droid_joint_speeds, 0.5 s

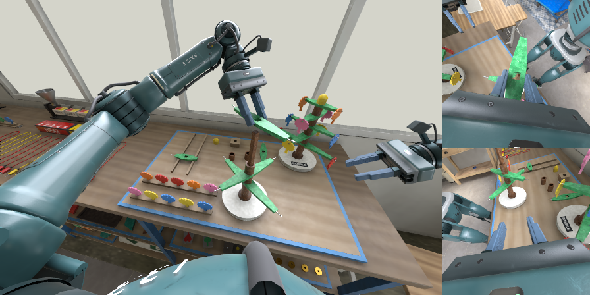R joints 61 65 -56 78 -45 87 -84, 473 -301 206, -4 85 -52, 100 5 0, 44. L joints 91 14 -63 63 -57 106 -72, 459 0 342, -48 -48 -74, -70 71 0, 33. Torso joints 388. Base. Camera 113 18 526, 75 16 -64, 21 -98 0

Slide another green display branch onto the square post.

[0.00, 0.00, 0.00, 0.00, 0.00, 0.00, 0.00, 0.60, -0.10, 0.09, 0.00, 0.23, -0.02, -0.10, 0.07, 1.00, 0.000, 0.000, 0.000, 0.000]
